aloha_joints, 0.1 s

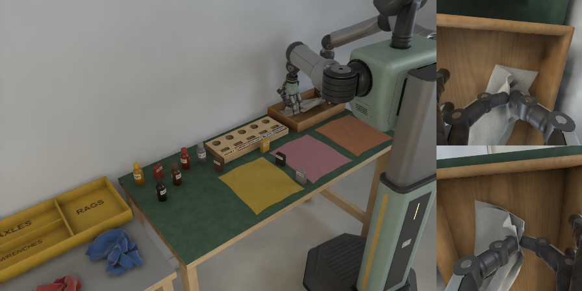R joints 98 21 -126 73 -58 15 -43, 635 -187 82, 4 1 -100, -99 -14 -4, 0, tips 0 1 142, 23 78 145, 0 19 144, -23 78 145. L joints 90 -9 -126 43 -61 19 -23, 670 4 65, 10 2 -99, 98 14 11, 0, tips 0 9 144, 23 -78 145, 0 -7 141, -23 -78 145. Torso joints 773. Base. Camera -824 1104 1083, 75 -34 -57, -45 -89 -6
[1.570, -0.159, -2.198, 0.753, -1.070, 0.337, -0.395, 0.00, 0.000, 0.009, 0.144, 0.023, -0.078, 0.145, 0.000, -0.007, 0.141, -0.023, -0.078, 0.145, 1.718, 0.360, -2.202, 1.278, -1.014, 0.264, -0.750, 0.00, 0.000, 0.001, 0.142, 0.023, 0.078, 0.145, 0.000, 0.019, 0.144, -0.023, 0.078, 0.145, 0.773, 0.000, 0.000, 0.000]

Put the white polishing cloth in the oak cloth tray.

[1.564, -0.143, -2.182, 0.790, -1.073, 0.323, -0.382, 0.00, 0.000, -0.021, 0.125, 0.023, -0.078, 0.145, 0.000, 0.026, 0.119, -0.023, -0.077, 0.145, 1.717, 0.368, -2.201, 1.297, -1.021, 0.262, -0.744, 0.00, 0.000, 0.028, 0.123, 0.023, 0.077, 0.146, 0.000, -0.021, 0.120, -0.023, 0.078, 0.145, 0.773, 0.000, 0.000, 0.000]
